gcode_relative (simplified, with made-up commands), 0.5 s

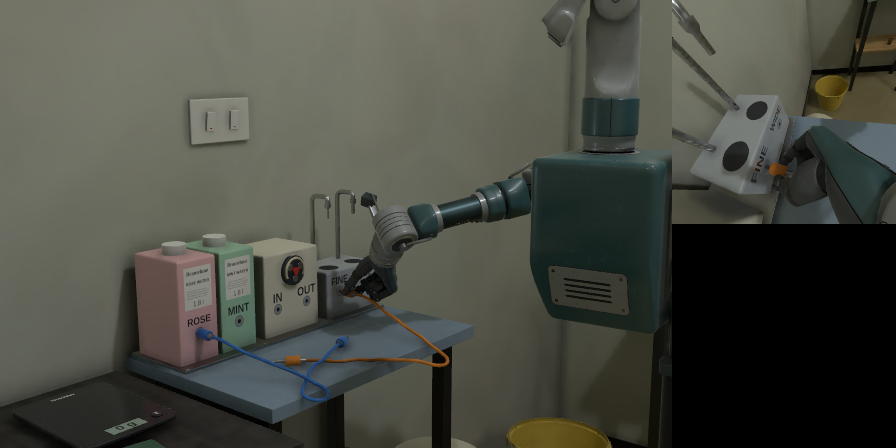R 652 -225 66, 73 22 -65, -4 -94 -35, 3, tips 14 36 123, 15 62 125, 7 45 62, -10 43 56, -22 42 51. Base. Camera -348 1140 511, 59 -78 -18, -80 -60 -1

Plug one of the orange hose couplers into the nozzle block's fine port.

G91 G1 X-3.7 Y0.6 Z-0.8 A0.0 B0.0 C0.0 S0.0
M100 (thumb) -7.3 -28.3 13.0
M100 (index) -6.2 30.8 15.1
